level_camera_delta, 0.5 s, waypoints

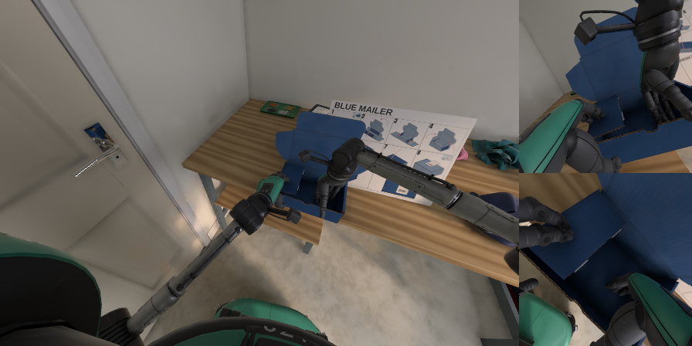R 191 501 305, -13 83 -54, 18 56 81, 96, tips 15 -12 123, 21 105 125, 4 106 125, -12 107 121, -28 104 102. L 74 480 340, 40 87 30, -18 39 -90, 76, tips 15 -13 124, 19 -102 125, 6 -106 127, -13 -106 123, -21 -38 54. Base. Head 12 42. Camera 1330, -1 74 68, 100 2 0

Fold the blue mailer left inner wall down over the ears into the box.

R500463500501495500473t499522501i500487501m500484500r500478500l501480506 L501507501498500500498t500499500i500501501m494502496r501497496l500500500
